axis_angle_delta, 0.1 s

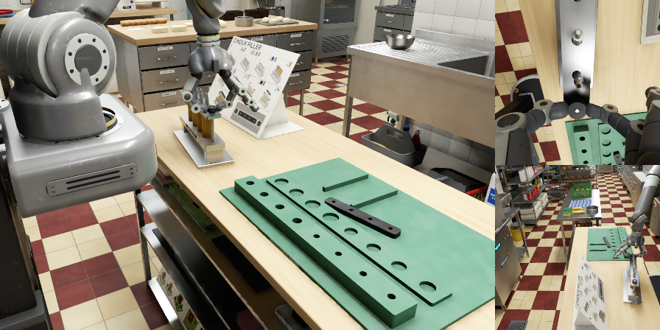R 463 359 1002, 2 0 -100, 98 -18 2, 23, tips 0 -25 157, 30 114 166, 0 21 159, -30 114 166. Base. Camera -19 -650 1375, 46 78 -44, 86 -51 0

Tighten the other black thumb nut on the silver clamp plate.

position: 0.0 -0.1 0.1; rotation: 0.00 0.00 -1.00 26.5; gripper: 0.8; thumb: 0.0 0.7 -0.3; index: 0.0 -0.8 0.5; middle: 0.0 -1.3 -0.6; ring: 0.0 -0.8 0.5
base: 0.0 0.0 0.0
